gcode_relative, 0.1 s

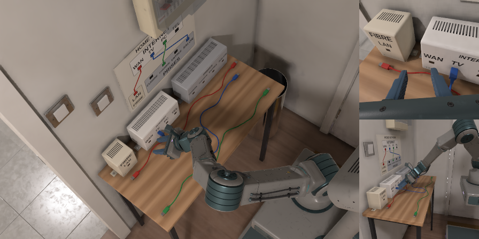R 621 214 97, 71 32 -63, 41 -91 0, 42. Base. Camera 4 608 1574, 37 -32 -87, -77 -63 -10

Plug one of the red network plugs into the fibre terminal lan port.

G91 G1 X-1.3 Y11.4 Z-1.9 A0.2 B0.0 C3.8 S41.8
